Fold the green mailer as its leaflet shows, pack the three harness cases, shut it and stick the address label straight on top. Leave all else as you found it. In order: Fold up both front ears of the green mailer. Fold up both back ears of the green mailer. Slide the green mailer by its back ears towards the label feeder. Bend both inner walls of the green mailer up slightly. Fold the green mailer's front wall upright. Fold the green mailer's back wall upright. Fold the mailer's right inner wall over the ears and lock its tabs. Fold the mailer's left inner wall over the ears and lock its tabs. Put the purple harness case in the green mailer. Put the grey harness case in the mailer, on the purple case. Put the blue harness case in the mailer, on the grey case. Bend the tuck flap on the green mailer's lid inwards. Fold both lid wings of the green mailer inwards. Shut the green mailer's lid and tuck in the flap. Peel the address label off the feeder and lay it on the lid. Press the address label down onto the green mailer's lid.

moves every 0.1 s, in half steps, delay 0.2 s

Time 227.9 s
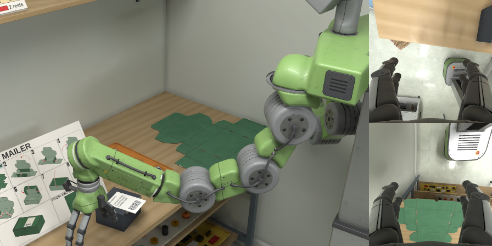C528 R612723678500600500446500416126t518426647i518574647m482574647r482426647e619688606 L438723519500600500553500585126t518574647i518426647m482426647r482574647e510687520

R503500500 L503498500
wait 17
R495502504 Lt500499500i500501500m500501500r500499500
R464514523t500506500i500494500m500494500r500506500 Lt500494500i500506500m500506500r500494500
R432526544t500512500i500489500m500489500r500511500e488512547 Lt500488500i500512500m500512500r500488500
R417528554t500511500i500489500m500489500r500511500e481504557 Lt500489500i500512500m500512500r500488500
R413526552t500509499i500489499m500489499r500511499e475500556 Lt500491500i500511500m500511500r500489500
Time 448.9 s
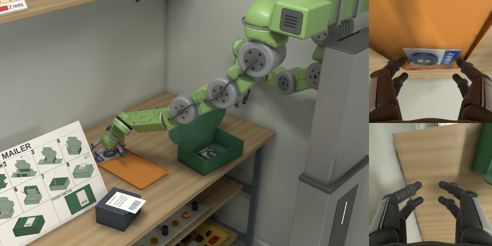C528 R564732750500600500430500429034t519475647i518525647m482524646r482476646e607678686 L423758685461577551421500439106t518562647i518440647m482440648r482560648e506673617

Lt500494500i500511500m500511500r500489500
Lt500503500i500499500m500504500r500496500
Lm500503500r500496500
Lt500495501i500509501m500508500r500492500
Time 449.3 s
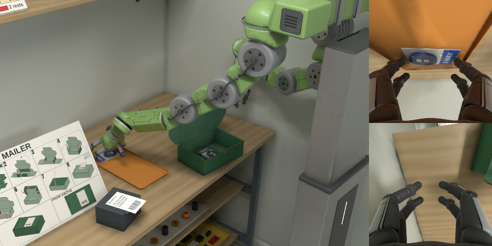C528 R564732750500600500430500429034t519475647i518525647m482524646r482476646e607678686 L423758685461577551421500439096t518556647i518443647m482447647r482553647e506673617

Lt500485500i500524500m500520499r500480499
Lt500478500i500533498m500528497r500472497
Li500531498r500478497
Lt500478499i500530497m500512498r500488498
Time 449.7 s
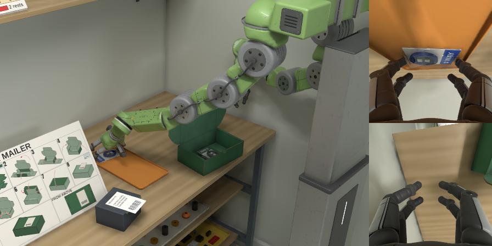C528 R564732750500600500430500429034t519475647i518525647m482524646r482476646e607678686 L423758685461577551421500439095t518557647i518445647m482456647r482544647e506673617

Lt500483500i500524499m500497501r500503501
Lt500486500i500519500m500490502r500510502
Lt500490500i500517500m500487502r500513502
Lt500492500i500514500m500489501r500511501
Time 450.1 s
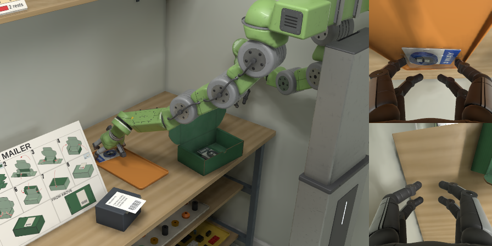C528 R564732750500600500430500429034t519475647i518525647m482524646r482476646e607678686 L423758685461577551421500439094t518555647i518445646m482476645r482524644e506673617

Lt500493500i500513500m500491500r500509500
Lt500493501i500511500m500494500r500507500
Lt500493501m500495500
L504496498t500494501i500510500m500496500r500504500
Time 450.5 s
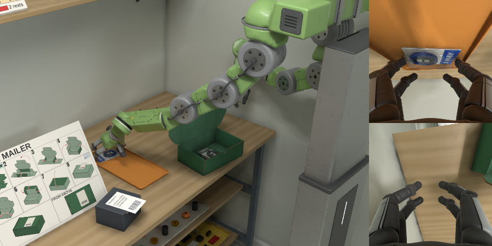C528 R564732750500600500430500429034t519475647i518525647m482524646r482476646e607678686 L423758685461577551421500439095t518556646i518445646m482463647r482538646e506673617

Li500509501
L504496498m500498500r500502500
hold
Lm500499500r500501500
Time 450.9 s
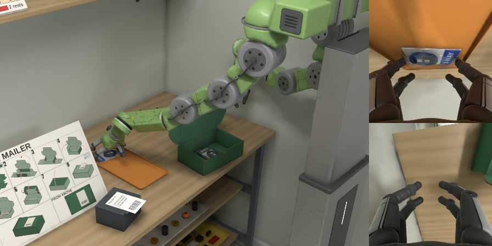C528 R564732750500600500430500429034t519475647i518525647m482524646r482476646e607678686 L423758685461577551421500439096t518556646i518445646m482458646r482543646e506674617

L504490498m500499500r500501500
L508464493t500494500
L514436485i500509500m500499500
L528424469497500498500r500501500e551534465
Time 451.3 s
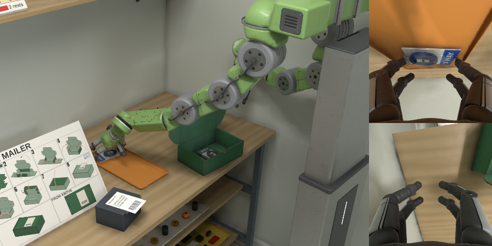C528 R564732750500600500430500429034t519475647i518525647m482524646r482476646e607678686 L423756685461577551421500439096t518556646i518444646m482456646r482544646e507674617

L545428456490500493500e553532465
L560440445484498485500i500508501
L569452437477498481500
L576462434472498477500
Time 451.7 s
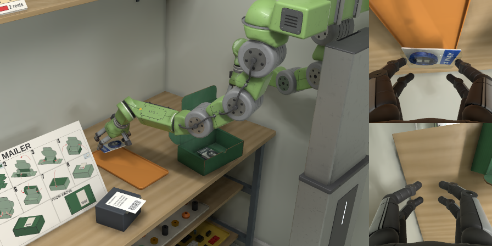C528 R564731750500600500430500429034t519475647i518525647m482524646r482476646e607677686 L431741677463581547421500438096t518556646i518444646m482456646r482544646e518682609

L578470435471498476500t500495501
L582478433471498476500
L584486433471496476500
L588494435471496476500
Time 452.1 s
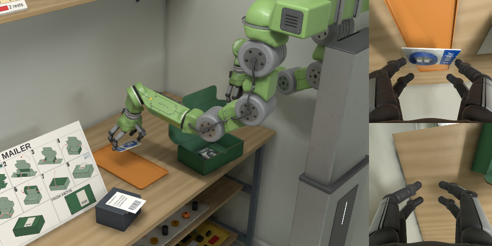C528 R564732750500600500430500429034t519475647i518525647m482524646r482476646e607677686 L448734663476593529423500436096t518556646i518444646m482456646r482545646e527682604

L589498444475496477500
L595500459481496481500
L602500476487498488500
L602500501495498494500
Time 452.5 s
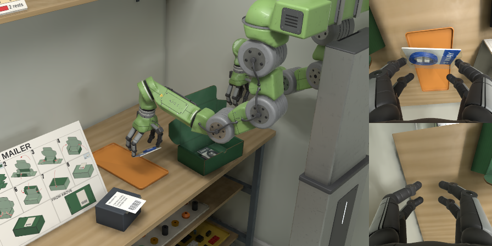C528 R564732750500600500430500429034t519475647i518525647m482524646r482476646e607677686 L467733649490599510425500434096t518556646i518444646m482456646r482545646e535682600

L599498524502498501500
L592498548510498507500
L587498564514498511500
L582498568519498514500
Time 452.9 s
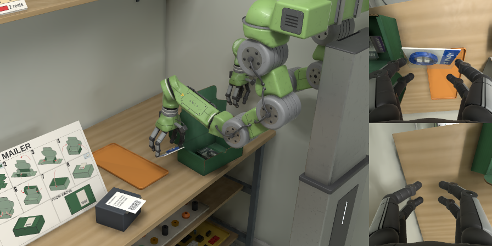C528 R564732750500600500430500429034t519475647i518525647m482524646r482476646e607677686 L489732651491599508426499432096t518556646i518444646m482456646r482545646e548682594

L580498564523498517500
L576500559525500521500
L572500554528500523500
L572502554529500524500
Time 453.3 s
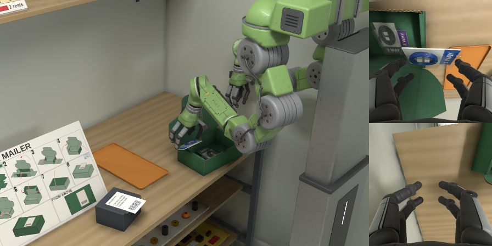C528 R564732750500600500430500429034t519475647i518525647m482524646r482476646e607677686 L506732667478595522428499431096t518556646i518444646m482456646r482545646e556684587

L573504556528502523500
L574506558525502521500
L570508554521500518500
L547506537514502511500
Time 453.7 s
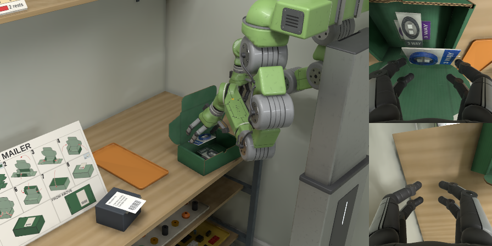C528 R564731750500600500430500429034t519475647i518525647m482524646r482476646e607677686 L521732679462584539428499431096t518556646i518444646m482456646r482545646e559687579

L524502518508502506500
L511500506
hold
hold
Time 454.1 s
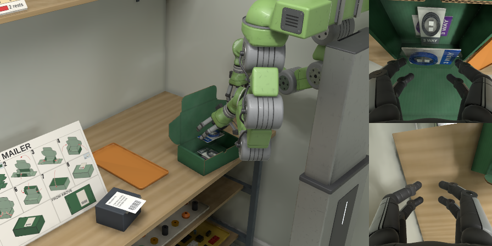C528 R564732750500600500430500429034t519475647i518525647m482524646r482476646e607677686 L530733687455576546428499431096t518556646i518444646m482456646r482545646e557688580

L500498497
hold
hold
L498500499
L497502498
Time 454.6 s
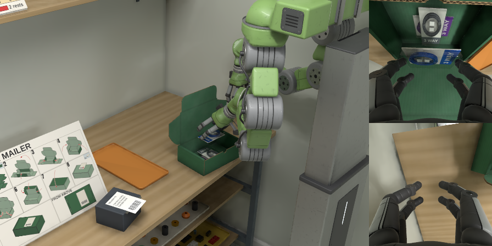C528 R564732750500600500430500429034t519475647i518525647m482524646r482476646e607677686 L530733687456576547427500431096t518556646i518444646m482456646r482545646e557688580

hold
hold
hold
L501530498
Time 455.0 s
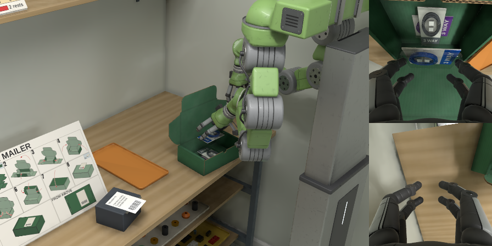C528 R564732750500600500430500429034t519475647i518525647m482524646r482476646e607677686 L529733687456577547427500431096t518556646i518444646m482456646r482545646e557689580

L501560498501500498500
L501562496
L501550496
L501540496
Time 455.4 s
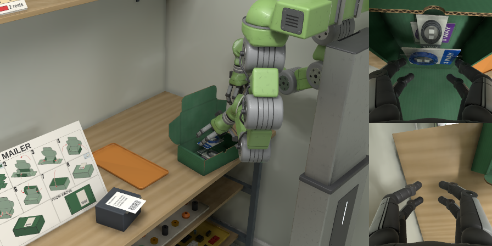C528 R564732750500600500430500429034t519475647i518525647m482524646r482476646e607677686 L529742687456577547427500431096t518556646i518444646m482456646r482545646e557690580

L501530498
L501516498
hold
hold
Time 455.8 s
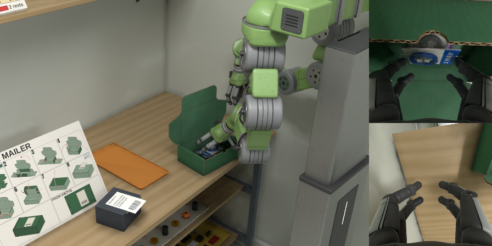C528 R564732750500600500430500429034t519475647i518525647m482524646r482476646e607677686 L529750687456577547427500431096t518556646i518444646m482456646r482545646e557691581

Lt500496500i500506500
Lt500499500i500502500
Lt500501500i500499500
Lt500501500i500499500m500498500r500502500
Lt500502500i500498500m500497500r500503500
Lt500502500i500497500m500496500r500504500
Lt500505500i500495500m500492500r500508500
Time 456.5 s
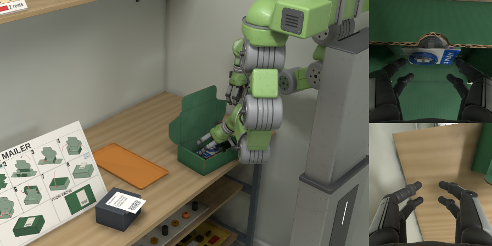C528 R564732750500600500430500429034t519475647i518525647m482524646r482476646e607677686 L529750687456577547427500431099t518558646i518443646m482456646r482545646e557691581

Lt500507500i500490500m500484500r500515500
Lm500484500r500515500
Lt500502501i500496501m500489500
Li500501501
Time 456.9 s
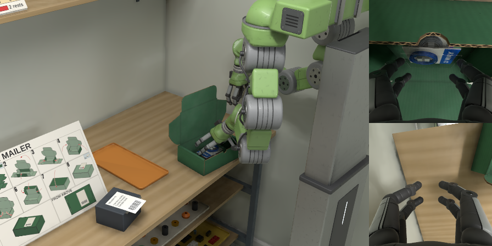C528 R564732750500600500430500429034t519475647i518525647m482524646r482476646e607677686 L529750687456577547427501431109t518563646i518438646m482447647r482553647e557691581

Lt500498500i500504500
Li500503500
hold
hold
hold
